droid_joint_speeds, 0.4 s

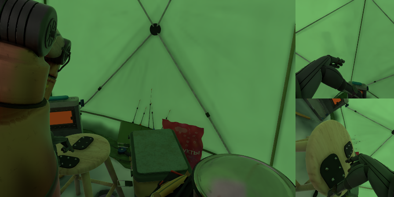R joints 21 94 4 107 49 -78 -26, 303 -236 472, -25 -28 -93, 72 -70 1, 60, tips 12 -10 103, 13 88 104, 5 37 62, -9 34 56. L joints -10 35 -1 130 -14 -61 40, 527 -8 952, 46 -76 -45, -87 -30 -39, 81, tips 13 10 103, 18 -89 104, 3 -89 105, -11 -90 102. Torso joints 12. Camera -533 -167 1024, 82 -45 -36, -48 -88 0

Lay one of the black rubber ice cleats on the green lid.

[0.01, 0.03, -0.01, -0.04, -0.01, 0.02, 0.00, 0.26, 0.000, 0.000, 0.000, 0.000, 0.000, 0.000, 0.000, 0.000, 0.000, 0.000, 0.000, 0.000, 0.00, 0.00, 0.00, 0.00, 0.00, 0.00, 0.00, 0.00, 0.000, 0.000, 0.000, 0.000, 0.000, 0.000, 0.000, 0.000, 0.000, 0.000, 0.000, 0.000, 0.000]
